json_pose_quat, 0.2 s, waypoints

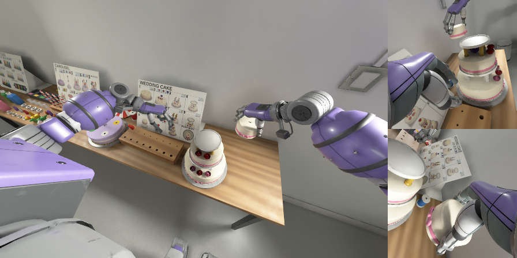R 514 -54 252, 23 0 -97, 45 89 11, 91, tips 14 -8 124, 22 101 126, 4 95 126, -13 95 122. L 422 285 202, -16 -37 -91, -56 80 -23, 29, tips 15 -25 125, 24 -68 126, 6 -69 125, -10 -41 65. Base. Head 20 48. Camera 99 27 636, 63 23 -74, 34 -94 0
{"right": {"position": [0.514, -0.054, 0.252], "rotation": [0.115, 0.237, 0.964, 0.028], "gripper": 0.091, "thumb": [0.014, -0.008, 0.124], "index": [0.022, 0.101, 0.126], "middle": [0.004, 0.095, 0.126], "ring": [-0.013, 0.095, 0.122]}, "left": {"position": [0.422, 0.285, 0.202], "rotation": [0.133, 0.274, -0.939, 0.159], "gripper": 0.029, "thumb": [0.015, -0.025, 0.125], "index": [0.024, -0.068, 0.126], "middle": [0.006, -0.069, 0.125], "ring": [-0.010, -0.041, 0.065]}, "base": [0.000, 0.000, 0.000], "head": [0.351, 0.839]}

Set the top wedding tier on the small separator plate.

{"right": {"position": [0.484, -0.015, 0.273], "rotation": [0.114, 0.213, 0.970, 0.031], "gripper": 0.076, "thumb": [0.015, 0.009, 0.128], "index": [0.021, 0.091, 0.129], "middle": [0.004, 0.089, 0.125], "ring": [-0.012, 0.096, 0.122]}, "left": {"ring": [-0.010, -0.041, 0.066]}}
